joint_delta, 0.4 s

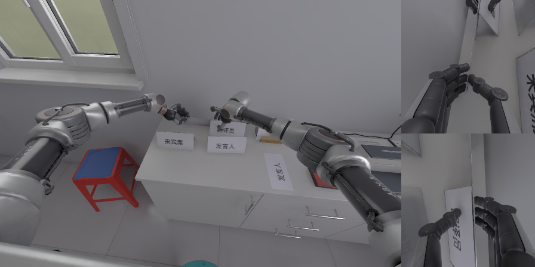R joints 73 10 -86 61 68 -54 49, 788 -19 76, 36 32 -87, 92 1 39, 22, tips 0 -22 144, 23 18 146, 0 18 147, -23 17 147. L joints 77 31 -94 64 116 -34 9, 799 183 81, 41 -62 -67, -88 -8 -46, 0, tips 0 7 144, 23 -6 146, 0 -7 146, -23 -6 146. Torso joints 643. Base. Camera 130 9 646, 70 8 -71, 12 -99 0

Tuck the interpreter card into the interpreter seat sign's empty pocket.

R499500499500498502501485t500512496i500494498m500493498r500492497 L487491522479513488475500t500491496i500506497m500504499r500507497
